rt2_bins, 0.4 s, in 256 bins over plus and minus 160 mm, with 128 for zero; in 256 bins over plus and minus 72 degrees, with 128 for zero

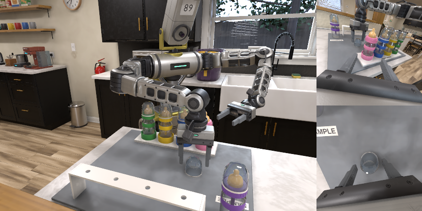R 554 -220 53, 0 0 -100, -62 -79 0, 72. L 434 30 104, 14 -97 -17, -99 -14 0, 68. Base. Camera 1025 -578 450, -85 42 -33, 45 90 -2

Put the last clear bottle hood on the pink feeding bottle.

0 128 128 111 128 127 128 87 128 128 128 128 128 128 98 128 128 128
